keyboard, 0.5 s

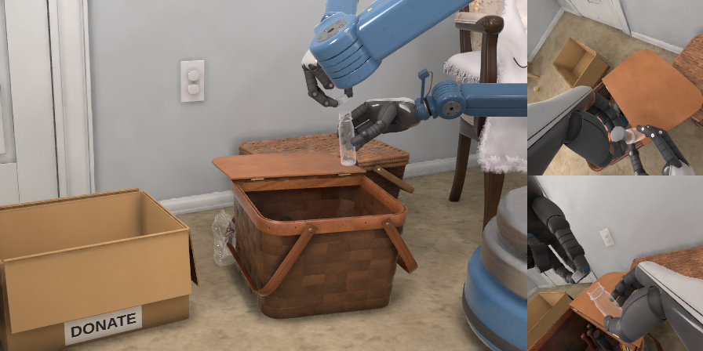R 248 455 1810, -73 53 -44, -53 -2 85, 33, tips 21 41 176, 30 95 178, 6 94 178, -17 89 173, -39 92 155. L 208 341 1798, 46 89 4, 85 -46 26, 28, tips 22 -40 176, 33 -89 177, 9 -89 178, -14 -60 79, -31 -60 72. Camera 807, 1 30 95, 100 -3 0

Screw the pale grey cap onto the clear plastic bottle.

R> x15 thumb 2 0 0 L> f23 l1 x14
